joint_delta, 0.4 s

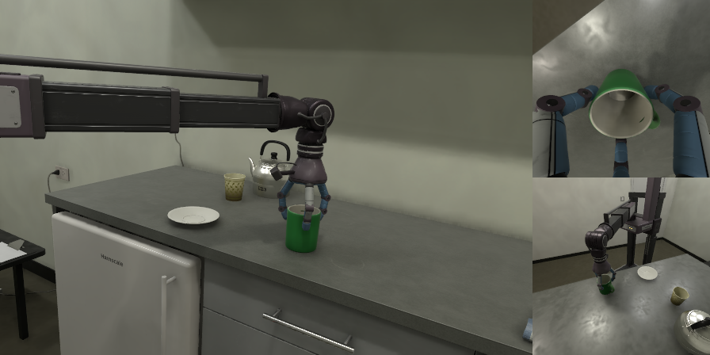R joints -37 191 191 0 -90 -65, 711 492 76, 0 0 -100, -20 98 0, 71, tips 0 -44 146, 38 22 147, -37 21 146. Torso joints 742. Camera 754 -392 387, -15 96 -24, 98 17 7

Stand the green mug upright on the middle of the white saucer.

R500500500500500500485t500531490i460477480m539477480 T514
